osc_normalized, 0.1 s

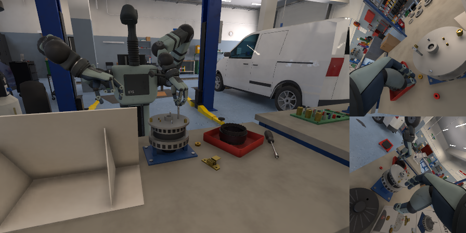R 551 -140 242, 3 21 -98, 11 97 22, 53, tips 13 7 104, 20 72 105, 6 72 106, -8 34 55. L 491 132 187, 0 -1 -100, -90 -44 1, 1, tips 12 -30 105, 19 -42 105, 3 -46 105, -11 -39 102. Base. Camera 1193 -116 384, -90 30 -33, 31 95 1

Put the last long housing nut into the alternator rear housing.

[0.000, 0.000, 0.000, 0.000, 0.000, 0.000, -0.33, 0.000, 0.000, 0.000, 0.000, 0.000, 0.000, 0.000, 0.000, 0.000, 0.000, 0.000, 0.000, 0.027, -0.070, 0.004, 0.002, 0.003, 0.101, 1.00, 0.000, 0.000, 0.000, 0.000, 0.000, 0.000, 0.000, 0.000, 0.000, 0.000, 0.000, 0.000, 0.000, 0.000, 0.000]
